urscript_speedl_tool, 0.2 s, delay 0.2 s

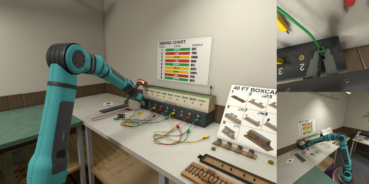R 33 364 1230, 51 71 48, -69 1 72, 11. Camera 417, 0 21 98, 100 0 0

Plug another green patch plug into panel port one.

speedl(in_tool([0.000, -0.001, 0.000, 0.00, 0.00, 0.00]), a=5)
rq_move(255)
